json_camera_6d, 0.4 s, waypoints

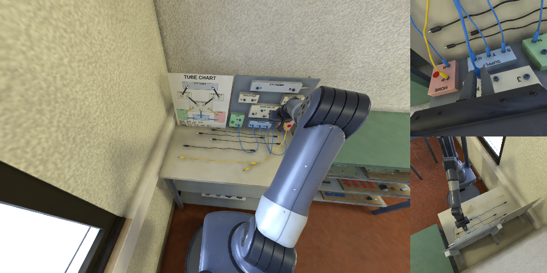R 405 -88 818, 5 19 98, -100 -7 6, 11. Camera 1486, 0 -66 -75
{"arm": {"position": [0.405, -0.088, 0.818], "rotation": [-0.079, 0.979, -0.189, -0.996, -0.068, 0.065], "gripper": 0.011}}

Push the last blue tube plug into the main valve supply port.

{"arm": {"position": [0.379, -0.098, 0.842], "rotation": [-0.077, 0.980, -0.182, -0.996, -0.067, 0.064], "gripper": 0.000}}
